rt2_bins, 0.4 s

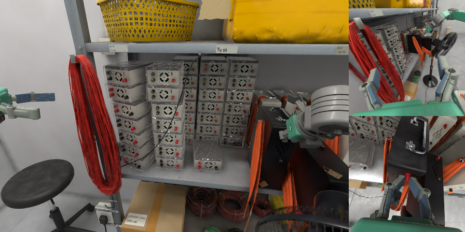R 477 -463 240, 60 -37 -70, -42 -90 12, 12. L 575 182 370, 13 -98 -17, -99 -14 5, 116. Base. Camera 132 -23 517, 88 -21 -42, -23 -97 0

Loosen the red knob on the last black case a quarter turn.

0 128 128 127 77 150 125 255 128 128 128 128 128 128 0 128 128 128
